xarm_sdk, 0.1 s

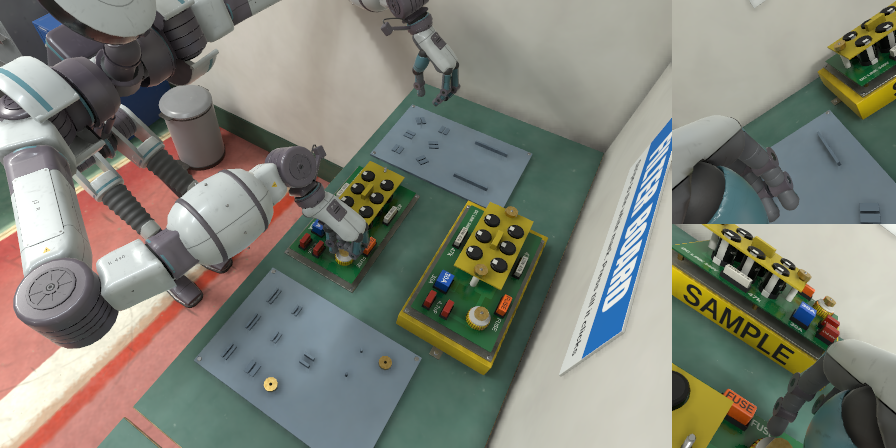R 764 -1 870, 4 0 -100, 100 -1 4, 12, tips 10 35 154, 35 79 155, 9 56 87. L 726 486 975, 1 -1 -100, -100 0 -1, 29, tips 22 -33 153, 34 -82 155, 9 -83 154. Base. Camera 1031 -477 1721, -31 50 -81, 84 54 2
right.set_servo_cartesian([764.2, -1.3, 870.1, 177.9, 0.0, 89.7])
right.set_gripper_position(87)
right.move_thumb(9.6, 35.2, 153.5)
right.move_index(35.0, 79.3, 155.0)
right.move_middle(9.0, 56.1, 86.8)
left.set_servo_cartesian([725.9, 486.3, 975.4, -179.4, -0.4, -89.9])
left.set_gripper_position(207)
left.move_thumb(21.8, -33.1, 152.8)
left.move_index(33.9, -82.2, 154.8)
left.move_middle(9.4, -82.7, 154.2)
base.move(0.0, 0.0, 0.0)

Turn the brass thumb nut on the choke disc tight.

right.set_servo_cartesian([764.1, -1.2, 870.3, 177.9, 0.0, 89.7])
right.set_gripper_position(0)
right.move_thumb(4.6, 45.2, 152.5)
right.move_index(40.0, 70.3, 154.0)
right.move_middle(8.9, 56.1, 86.9)
left.set_servo_cartesian([726.0, 486.4, 975.4, -179.4, -0.4, -89.9])
left.set_gripper_position(209)
left.move_thumb(21.9, -33.2, 153.2)
left.move_index(33.9, -82.3, 154.8)
left.move_middle(9.3, -82.3, 154.2)
base.move(0.0, 0.1, 0.0)
